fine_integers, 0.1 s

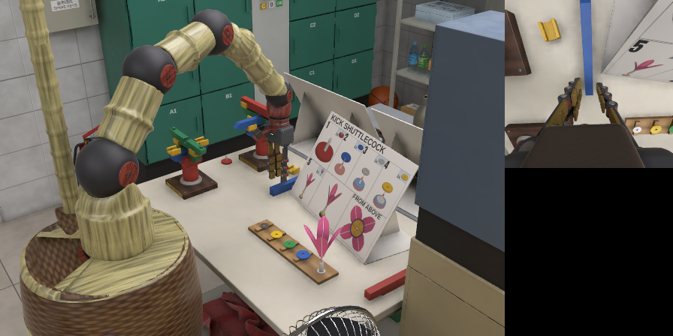R 646 351 68, 0 0 -100, 13 -99 0, 32. Base. Camera -177 -1082 983, 40 79 -47, 88 -47 -3
64615,35084,6765,31308,2002,-75,3213,0,0,0

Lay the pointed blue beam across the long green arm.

64614,35107,6272,31306,2004,-79,3215,23,-14,0
